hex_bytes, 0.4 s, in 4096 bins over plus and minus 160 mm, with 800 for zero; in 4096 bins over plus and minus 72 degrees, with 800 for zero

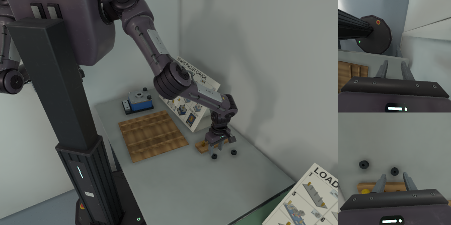R 204 785 720, 0 100 0, -85 0 -53, 48. L -511 650 1055, 0 100 0, -52 0 86, 37. Base. Camera 1590, -1 61 79, 100 2 0

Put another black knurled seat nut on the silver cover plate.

7E380680B80080080090A800800800800800800AAA800800800
